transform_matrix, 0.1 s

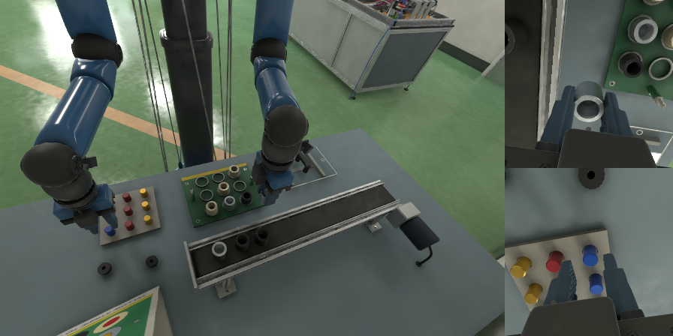R 435 -266 65, 0 0 -100, 13 -99 0, 32. L 470 128 132, 1 0 -100, -99 -13 -1, 31. Base. Camera 754 -46 614, -59 26 -76, 26 96 12
right matrix: 0.991 0.132 -0.004 0.435 0.132 -0.991 -0.001 -0.266 -0.004 0.001 -1.000 0.065; gripper: 0.032
left matrix: 0.130 -0.991 0.005 0.470 -0.991 -0.130 0.004 0.128 -0.003 -0.006 -1.000 0.132; gripper: 0.031
base: 0.000 0.000 0.000

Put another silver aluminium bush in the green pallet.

right matrix: 0.991 0.132 -0.004 0.435 0.132 -0.991 -0.002 -0.266 -0.004 0.001 -1.000 0.065
left matrix: 0.130 -0.992 0.000 0.419 -0.992 -0.130 0.001 0.113 -0.001 0.000 -1.000 0.121; gripper: 0.000
